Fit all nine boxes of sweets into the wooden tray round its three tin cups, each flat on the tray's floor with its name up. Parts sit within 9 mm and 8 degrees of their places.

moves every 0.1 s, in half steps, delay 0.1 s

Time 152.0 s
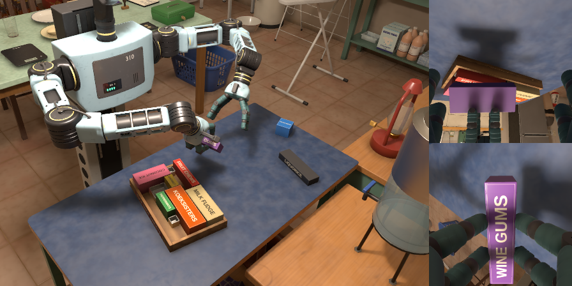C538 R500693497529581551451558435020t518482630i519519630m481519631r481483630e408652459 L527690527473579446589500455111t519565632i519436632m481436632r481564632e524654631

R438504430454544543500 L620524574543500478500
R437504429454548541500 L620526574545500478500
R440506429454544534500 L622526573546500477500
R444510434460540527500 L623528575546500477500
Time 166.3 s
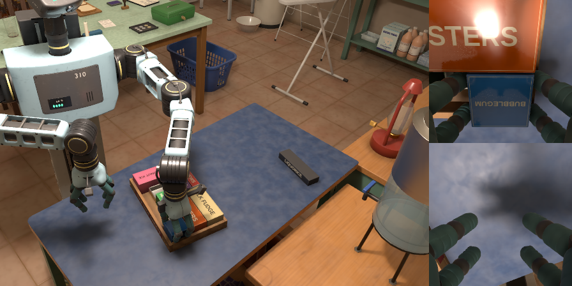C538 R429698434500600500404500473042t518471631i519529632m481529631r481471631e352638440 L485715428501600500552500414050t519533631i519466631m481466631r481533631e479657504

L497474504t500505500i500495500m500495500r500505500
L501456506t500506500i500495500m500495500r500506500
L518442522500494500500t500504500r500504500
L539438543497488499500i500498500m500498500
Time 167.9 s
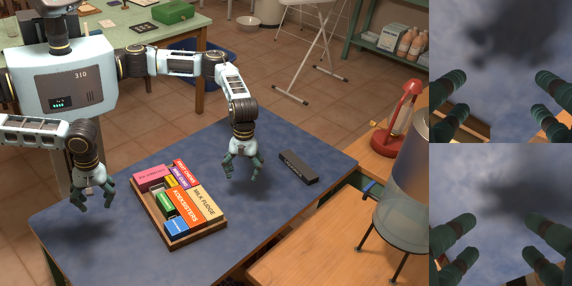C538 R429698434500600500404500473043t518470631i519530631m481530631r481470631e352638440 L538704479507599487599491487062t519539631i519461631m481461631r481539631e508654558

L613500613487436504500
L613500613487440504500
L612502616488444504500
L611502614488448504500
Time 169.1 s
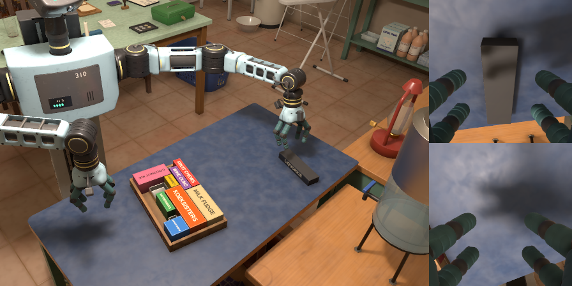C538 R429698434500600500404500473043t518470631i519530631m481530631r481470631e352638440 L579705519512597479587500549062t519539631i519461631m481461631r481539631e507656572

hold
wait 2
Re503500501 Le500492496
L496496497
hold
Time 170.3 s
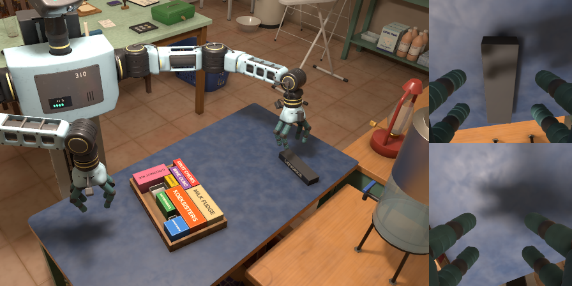C538 R429698434500600500404500473043t518470631i519530631m481530631r481470631e352638440 L579705519512597479587500549062t519539631i519461631m481461631r481539631e507655572

L496540502
L496564502
L496578502499500498500
L496574500
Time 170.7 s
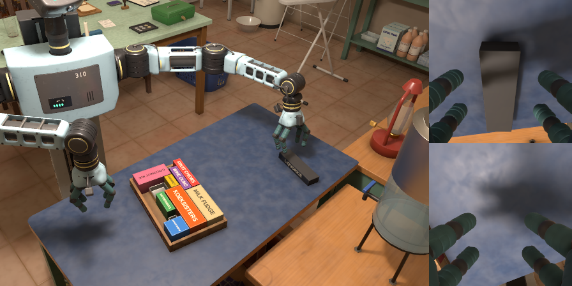C538 R429698434500600500404500473043t518470631i519530631m481530631r481470631e352638440 L579712519512597479587500549067t519542631i519458631m481458631r481541631e507657572

L496558502
L496532500
L496514502
hold
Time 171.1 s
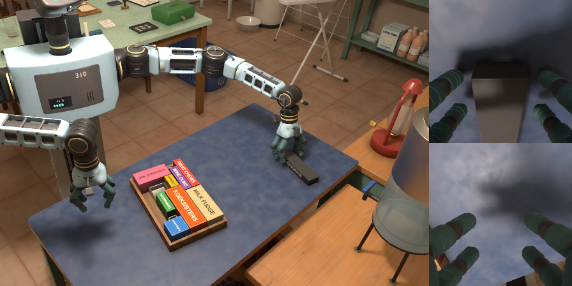C538 R429698434500600500404500473043t518470631i519530631m481530631r481470631e352638440 L579721519512597479587500549067t519542631i519458631m481458631r481542631e507658572

hold
hold
Lt500487500i500512500m500512500r500488500
hold
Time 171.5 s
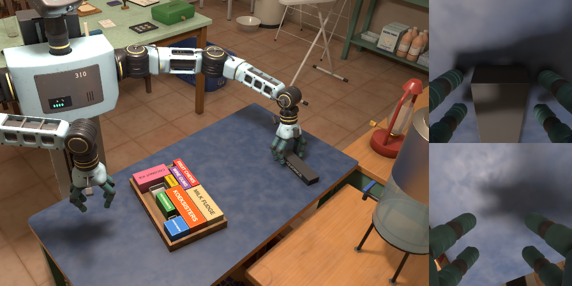C538 R429698434500600500404500473043t518470631i519530631m481530631r481470631e352638440 L578722519512597479587500549064t519539631i519459631m481460631r481540631e507659572

Lt500488500i500512500m500512500r500488500
Lt500495500i500506500m500505500r500495500
Lt500496500i500505500m500505500r500495500
Lt500501500i500505500m500500499
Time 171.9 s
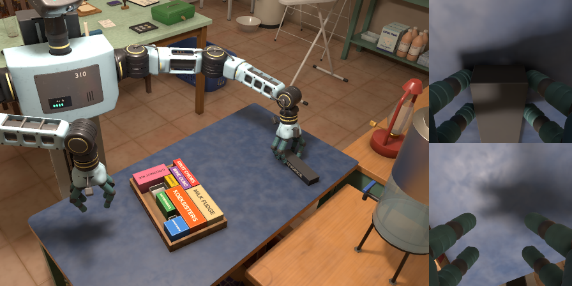C538 R429698434500600500404500473043t518470631i519530631m481530631r481470631e352638440 L578722519512597479587500549043t519528631i519468631m481469631r481529631e507659572

Li500501500r500499500
Lt500495499i500508498m500508498r500493498
Lt500489498i500516497m500517497r500485496
Lt500486497i500521495m500522495r500479494
R499498503499492498500 L498488501
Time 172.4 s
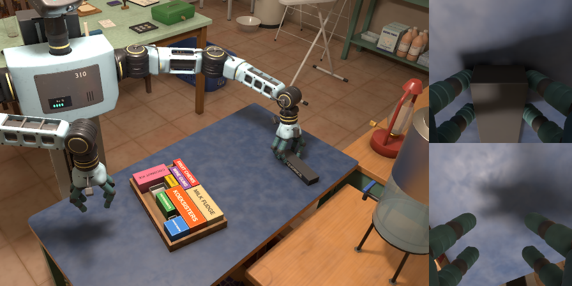C538 R429698434500600500404500473043t518470631i519530631m481530631r481470631e352638440 L578722519512597479587500549040t519527631i519470631m481471631r481527631e507659572

R503496505499480494500 L498470501
R506492508496462488500 L493442499500500500500
R509488513494442483500 L485412496501502502500
R513486516489426479500 L462400486501506506500
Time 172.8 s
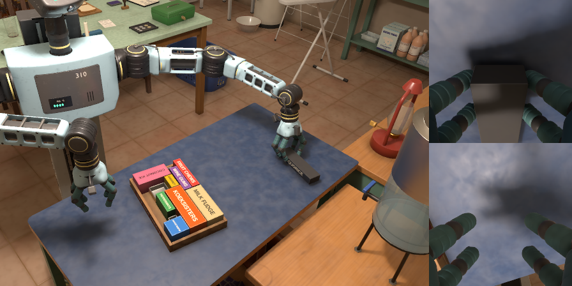C538 R430697435504600499408503460043t518470631i519530631m481530631r481470631e350638440 L578716519512597479587500549039t519527631i519471631m481471631r481527631e507657573

R515484517485414479500 L428402473502510513500
R519484520481408476500 L394424459502516517500
R519484520478406478500 L370448451503520523500
R520482521475406477500 L357470447503524528500
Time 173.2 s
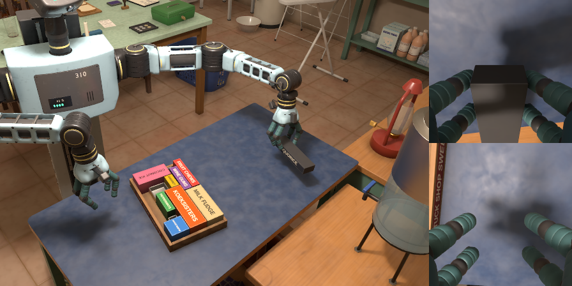C538 R433695438518598496439508421043t518470631i519530631m481530631r481470631e346639439 L567702514504598480590505544039t519527631i519471631m481471631r481527631e506655576

R519482520470408477500 L353482444502526530500
R519482520466408477500 L351488443501528533500
R519484520462410479500e479502497 L351488443500530536500
R520484521459412480500 L351488443499532538500
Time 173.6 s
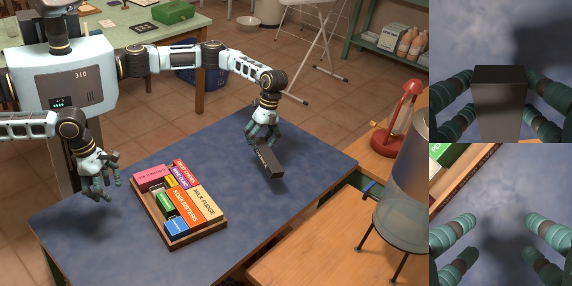C538 R437692441534594493488497401043t518470631i519530631m481530631r481470631e342641438 L543699505486597481593519531039t519527631i519471631m481471631r481527631e506655577

R520484521455414482500 L351490443496532540500e505498470
R520484521453414481500 L351490443494532541500e506500468
R519484520448416481500 L350490441493530539500e503498465
R519484520446418482500 L350490441493528539500
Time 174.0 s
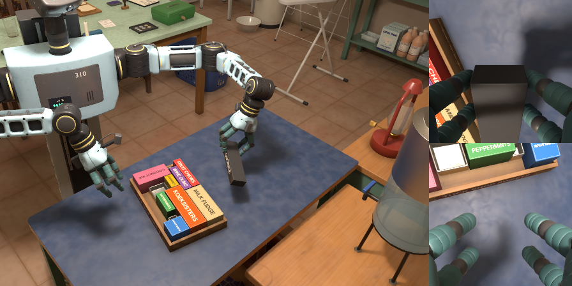C538 R441689444548587490535470411043t518470631i519530631m481530631r481470631e339641437 L518697495463591485591540514039t519527631i519471631m481471631r481527631e507655572

R519484520443420484500 L350490441490526538500
R519484520441424485500 L351490443489524537500
R519484520441428485500 L349490444488522535500
R516486519446438487500 L353490444489520532500
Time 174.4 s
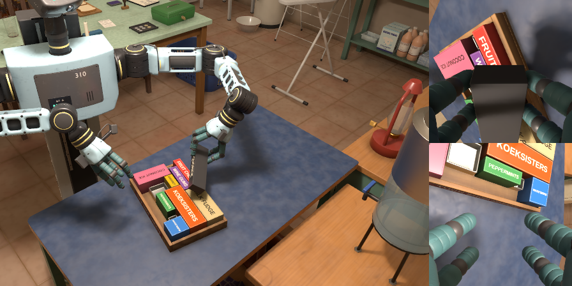C538 R445687447561578487564442449043t518470631i519530631m481530631r481470631e337641437 L494696485443581487582557499039t519527631i519471631m481471631r481527631e508656566

R512490514454452489500 L360492447489516528500
R507492510467468492500 L378492454491512522500
R504494507482482496500 L402492464493508517500e500504460
L430494477495506512500e499500471
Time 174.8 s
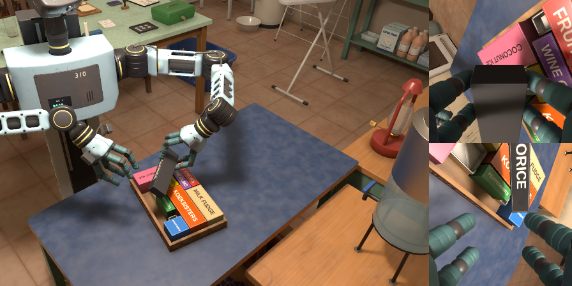C538 R448685449569571486569430483043t518470631i519530631m481530631r481470631e336641437 L472695477431572489572568488039t519527631i519471631m481471631r481527631e508657558

L460496487
hold
hold
hold
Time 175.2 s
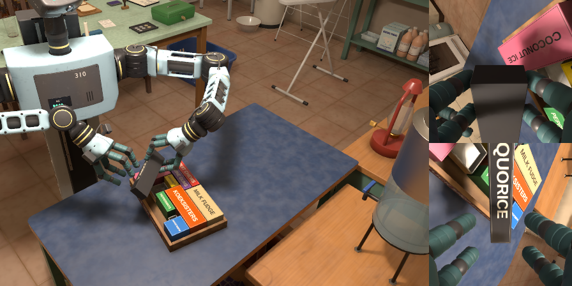C538 R448685450569571486569429486043t518470631i519530631m481530631r481470631e336641437 L466694474428569490570570486039t519527631i519471631m481471631r481527631e508657556

hold
R506510495
R516522492
R526532489
R533538490501500497500
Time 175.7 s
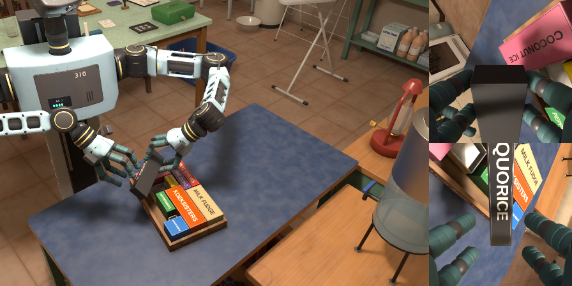C538 R450687449569571486569429485043t518470631i519530631m481530631r481470631e338643437 L466694474428569490570571486039t519527631i519471631m481471631r481527631e508657556

R530534492
R525528496 L496498502
hold
hold
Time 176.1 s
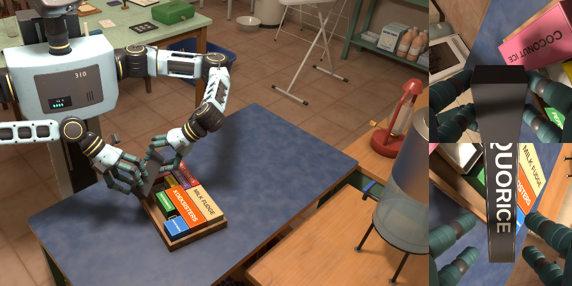C538 R455692447570570487569429485043t518470631i519530631m481530631r481470631e343646437 L466694474428569490569571486039t519527631i519471631m481471631r481527631e508657557

hold
R498500501
hold
hold
Rt500513500i500488500m500488500r500512500
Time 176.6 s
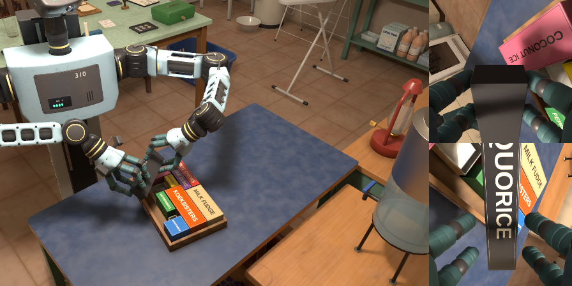C538 R456693447570570486569429485043t518470631i519530631m481530631r481470631e343646437 L466694474428569490569571486039t519527631i519471631m481471631r481527631e508657557

hold
Rt500508499i500488500m500488499r500512500
Rt500504499i500495500r500505500
Rt500504499i500497499m500496499r500502499
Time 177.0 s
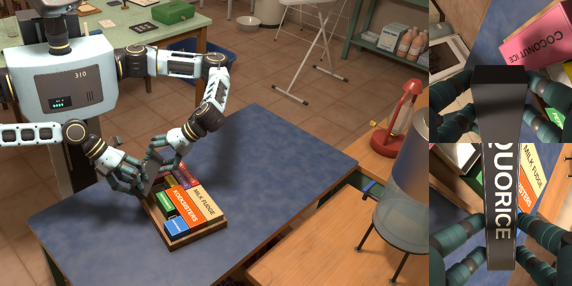C538 R456693447570570486569429485021t518482631i519519631m481519631r481481630e343646437 L466694474428569490569571486039t519527631i519471631m481471631r481527631e508657556

Rt500509497i500490496m500489496r500510496
Rt500513495i500482493m500482493r500517493
Rt500515495i500480492m500479492r500519493
Rt500514495m500480492
hold
Ri500480492r500517493
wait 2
L498498501t500494499i500510498m500511498r500490498
L503494501t500499500i500501500m500501500r500500499
L513484504t500502500i500498500m500498500r500502500
L527472504t500504500i500496500m500496500r500504500
L536464509499500494500t500511500i500490500m500490500r500510500
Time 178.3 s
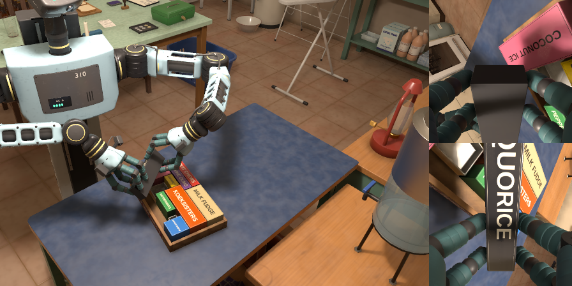C538 R456693447570570486568429485020t519483631i519519631m481519631r481482630e343646437 L468692474428569490569571486045t519530631i519468631m481468631r481530631e508656557

R498498501501502502500 L539462512497504486500t500514500i500487500m500488500r500513500
R498500505511510504500 L534468514496510470500t500510500i500492500m500491500r500510500
R501500511521520505500 L529474517495516453500t500504500m500496500
R501502515536536509500 L521482521495524436500
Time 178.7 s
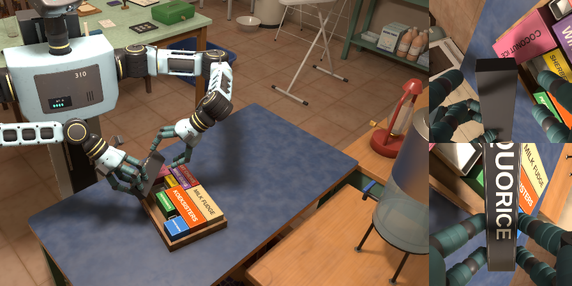C538 R456693448568572486569431478020t519483631i519519631m481519631r481482630e344646437 L474687477438578491578560481067t519542631i519458631m481458631r481541631e508653558

R503502519546550511500e535494507 L520486521495530422500
R503502519554560513500 L520488521497532419500
R503502519555568515500 L521490523500532420500
R503502519554572518500 L518492522502528432500
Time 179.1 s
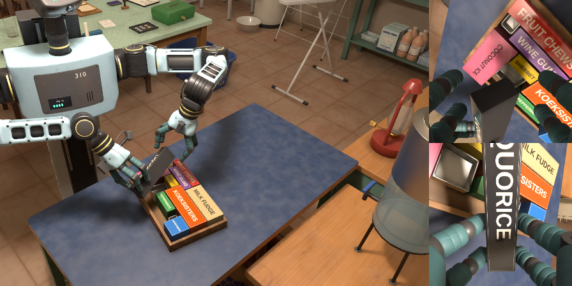C538 R457694450558580488560447440020t519483631i519519631m481519631r481482630e350645438 L479686480476597497591521465067t519542631i519458631m481458631r481542631e508648555

R503504519552574519500 L515494521503522447500
R504504516549576518500 L510496515504514467500e496484488
R504502516545578518500 Le498486496
R503502514542580517500
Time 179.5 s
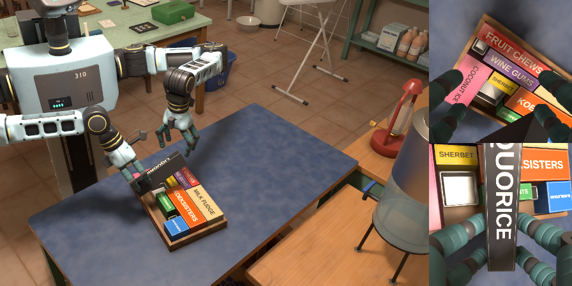C538 R457695453544589490531475408020t519483631i519519631m481519631r481482630e359644441 L482685483499600500590500456067t519542631i519458631m481458631r481542631e507646554

R503502514538580519500
R504504516535582521500
R502504517532584520500
R502504517528586520500
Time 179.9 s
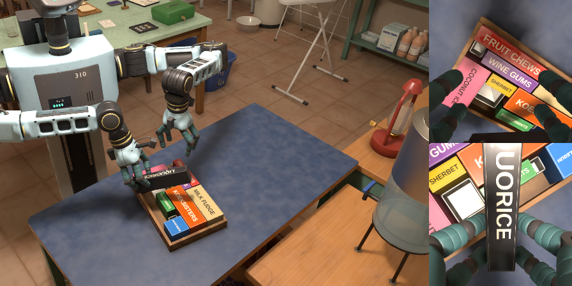C538 R458697456529596493486497401020t519483631i519519631m481519631r481482630e367644444 L482685483500600500590500456067t519542631i519458631m481458631r481542631e507645554

R502504517524586521500
R504506516521586523500
R504506518518586522500
R504508518513580521500
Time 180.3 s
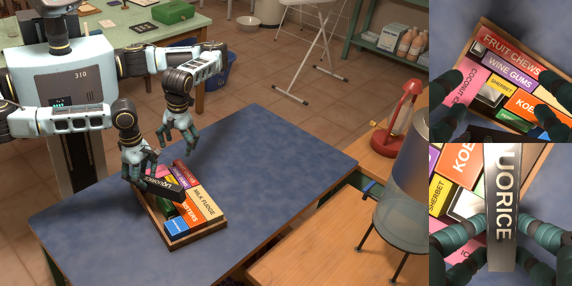C538 R458698458513599496441504420020t519483631i519519631m481519631r481482630e375644450 L482685483500600500590500456067t519542631i519458631m481458631r481542631e507645554

R502508517509572518500
R501512515505554515500
R500514513503538510500
R500512509
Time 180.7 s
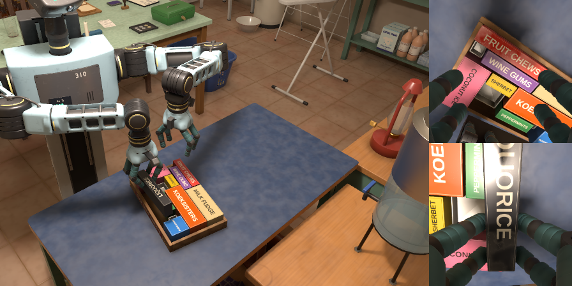C538 R459700461502600498417500445020t519483631i519519631m481519631r481482630e381644454 L482685483500600500590500456067t519542631i519458631m481458631r481542631e507645554

R498506505501510502500
hold
hold
hold
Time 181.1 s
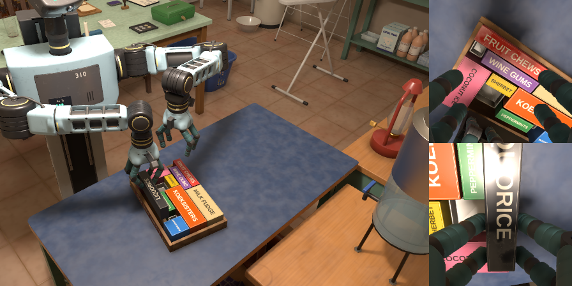C538 R459701461501600498414500449020t519483631i519519631m481519631r481482630e382645455 L482686483500600500590500456067t519542631i519458631m481458631r481542631e507645554

hold
hold
L496500502
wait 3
R497504504497498499500
R499510503496498497500
R499514503
R497514504t500512496i500479491
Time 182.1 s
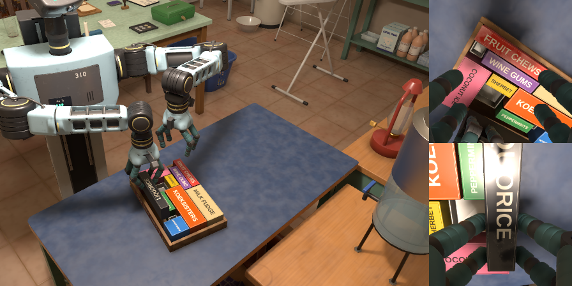C538 R459702462501600497415500448020t519483631i519519631m481519631r481482630e382645455 L482686483500600500590500456067t519542631i519458631m481458631r481542631e507645554

R496510504
R492506506
R494504505500500500500
R495506503503500501500
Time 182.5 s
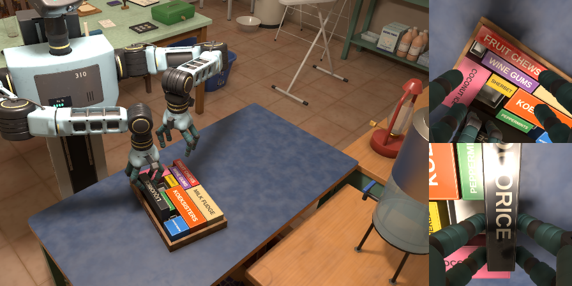C538 R459704462502600497415500448020t519483631i519519631m481519631r481482630e382646454 L482686483500600500590500456067t519542631i519458631m481458631r481542631e507645554

R496516497511500490500
R497526495517500480500 L498500501
R497528495515500481500
R496522496
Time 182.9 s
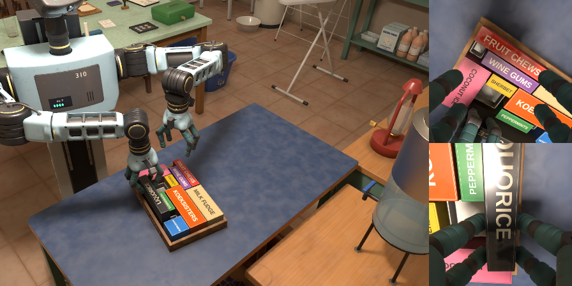C538 R459708462509600504415509448020t519483631i519519631m481519631r481482630e378649451 L482686483500600500590500456067t519542631i519458631m481458631r481542631e507645554

R495512498
R493506499
R496506500496500504500
R498508501492500511500
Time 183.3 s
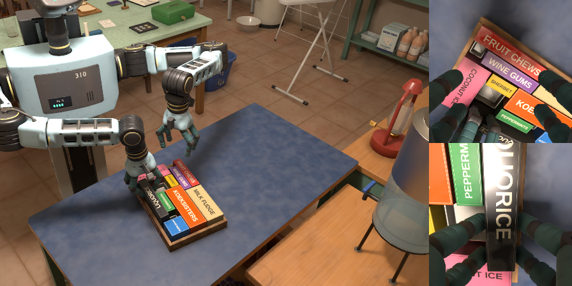C538 R459710461510599505415511448020t519483631i519519631m481519631r481482630e377650450 L482686483500600500590500456067t519542631i519458631m481458631r481542631e507645554

R504516503489500514500
R505522506490500516500
R505524506493500513500
R502520504495500507500
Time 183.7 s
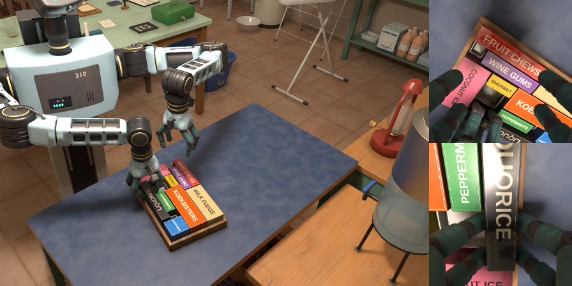C538 R460714462501600500415501448020t519483631i519519631m481519631r481482630e383651454 L482686483500600500590500456067t519542631i519458631m481458631r481542631e507645554

R499512503
hold
hold
Rt500509497i500484494m500485494r500513495
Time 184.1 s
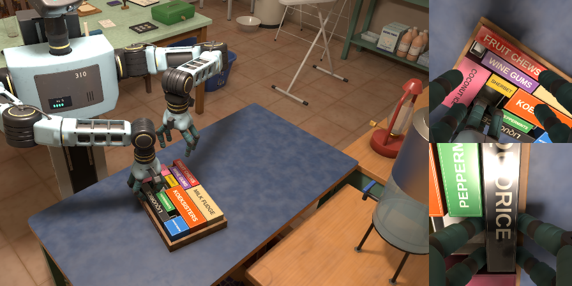C538 R460715462500600499415499448021t519482631i519519631m481519631r481482630e384652455 L482686483500600500590500456067t519542631i519458631m481458631r481542631e507645554

R498498501t500503499i500495498m500495498r500505498
R498496501t500499500i500501500m500501500r500499500
R498492501t500497500i500503500m500503500r500497500
R496476502t500495500i500505500m500505500r500495500
R494458501t500494500i500505500m500505500r500494500
R483436497i500503500r500496500
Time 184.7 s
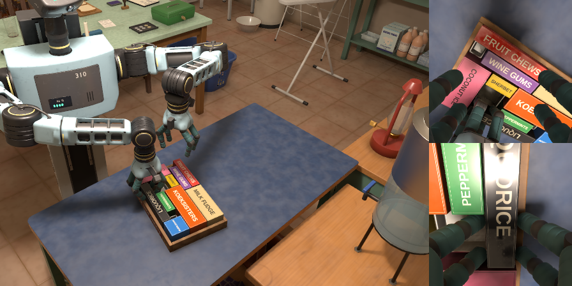C538 R460712462500600499415499448031t519477631i519524631m481524631r481477631e383650455 L482686483500600500590500456067t519542631i519458631m481458631r481542631e507645554

R467420492t500498500i500501500m500501500
R437412482
R409412474e417446450
R387418467
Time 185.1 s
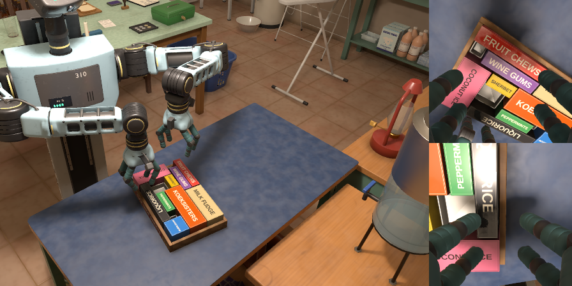C538 R452699459501600498415500448034t519475631i519525631m481525631r481475631e375643450 L482686483500600500590500456067t519542631i519458631m481458631r481542631e507645554

R377422465
R380428466
R391436470
R410448476
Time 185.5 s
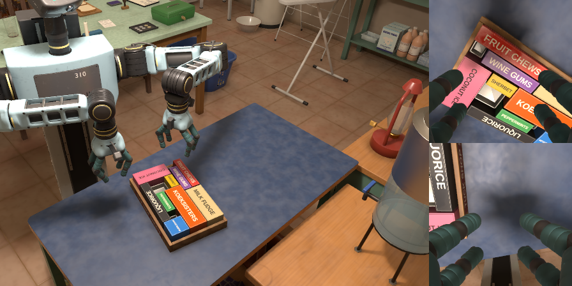C538 R433686454501600498415500448034t519475631i519525631m481525631r481475631e357636442 L482686483500600500590500456067t519542631i519458631m481458631r481542631e507645554

R430460481
R456476488
hold
hold
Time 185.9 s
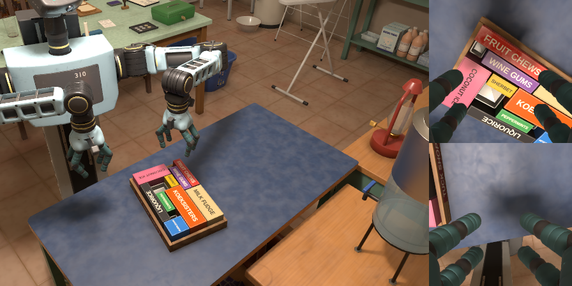C538 R424682451501600499415500448034t519475631i519525631m481525631r481475631e349635440 L482686483500600500590500456067t519542631i519458631m481458631r481542631e507645554

hold
hold
hold
hold
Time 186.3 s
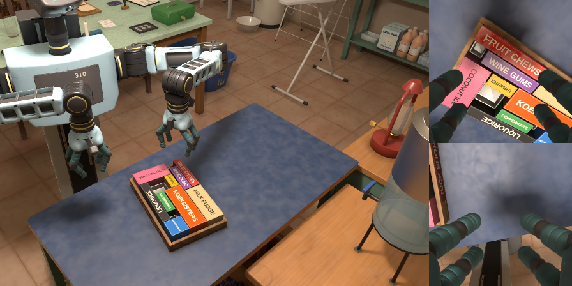C538 R424681451500600499415499448034t519475631i519525631m481525631r481475631e349635440 L482686483500600500590500456067t519542631i519458631m481458631r481542631e507645554

hold
hold
hold
hold
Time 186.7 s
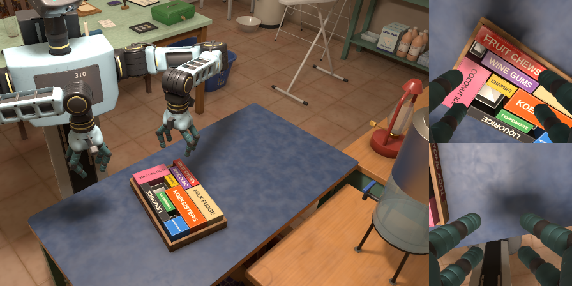C538 R424681451500600499415499448034t519475631i519525631m481525631r481475631e349635440 L482686483500600500590500456067t519542631i519458631m481458631r481542631e507645554

done
